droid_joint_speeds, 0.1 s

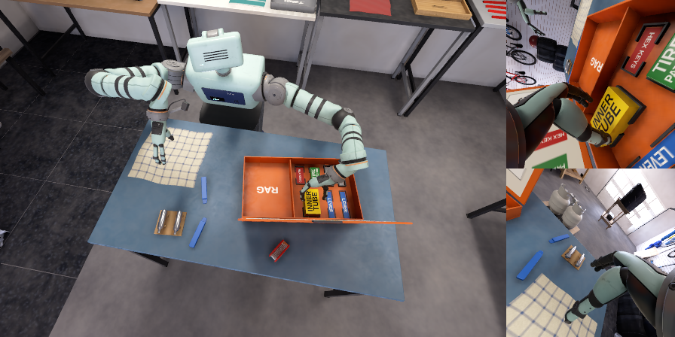R joints 130 64 -67 109 -135 116 -146, 557 -100 190, 0 0 -100, 100 0 0, 81, tips 13 -10 103, 18 89 104, 3 90 105. L joints 47 86 0 84 143 -97 -49, 587 432 66, 40 7 -91, -15 99 1, 63, tips 12 -1 105, 17 -77 105, 3 -77 105. Torso joints 72. Base. Camera 961 256 879, -49 -7 -87, -17 99 2

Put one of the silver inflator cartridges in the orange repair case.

[0.00, 0.00, 0.00, 0.00, 0.00, 0.00, 0.00, 0.00, 0.000, 0.000, 0.000, 0.000, 0.000, 0.000, 0.000, 0.000, 0.000, 0.48, 0.14, -0.23, -0.16, 0.24, -0.30, 0.22, 0.22, 0.000, 0.000, 0.000, 0.000, 0.000, 0.000, 0.000, 0.000, 0.000, 0.000, 0.000, 0.000, 0.00]
